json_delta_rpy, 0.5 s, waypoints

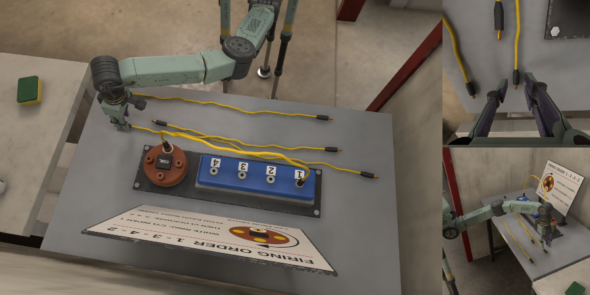R 646 -497 61, -4 -15 -99, 97 -25 0, 33. Base. Camera 1116 -191 922, -38 0 -93, 6 100 -2

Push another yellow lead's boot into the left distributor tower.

{"arm": {"position": {"x": 0.2, "y": 0.9, "z": -38.0}, "rotation": {"roll": 0.0, "pitch": 0.0, "yaw": -0.1}}}
